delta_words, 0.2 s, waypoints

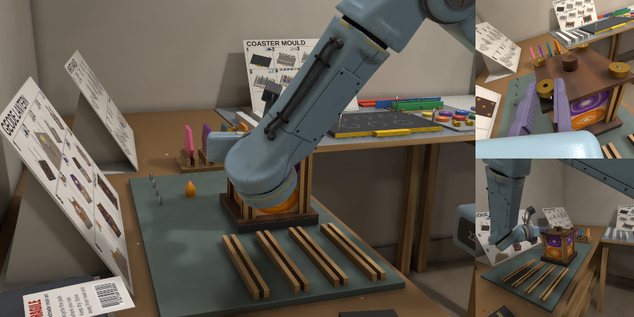R 30 221 860, -1 1 100, 100 1 1, 22. Base. Camera 406, 0 29 96, 100 0 0

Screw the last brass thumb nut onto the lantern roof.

R down 8 tipaway 0 close 22 B500500500
